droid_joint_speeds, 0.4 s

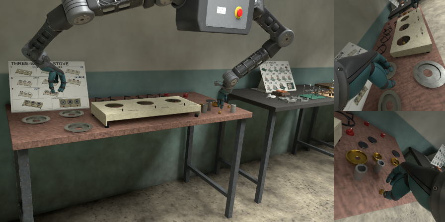R joints -28 65 -40 114 -20 -59 117, 238 -391 51, 0 0 -100, 80 -60 0, 27, tips 15 26 125, 24 68 125, 6 68 125, -10 41 66. L joints 44 70 -72 60 133 -60 -100, 464 537 177, -1 0 -100, -42 91 0, 27, tips 15 -26 125, 24 -68 125, 6 -68 125, -10 -40 66. Torso joints 588. Base. Camera -932 943 490, 76 -59 -27, -60 -80 6

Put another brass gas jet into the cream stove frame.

[0.07, -0.21, -0.05, -0.26, -0.12, 0.13, -0.04, 0.72, 0.000, 0.000, 0.000, 0.000, 0.000, 0.000, 0.000, 0.000, 0.000, 0.000, 0.000, 0.000, 0.00, 0.00, 0.00, 0.00, 0.00, 0.00, 0.00, 0.72, 0.000, 0.000, 0.000, 0.000, 0.000, 0.000, 0.000, 0.000, 0.000, 0.000, 0.000, 0.000, 0.000, 0.000, 0.000, 0.000]
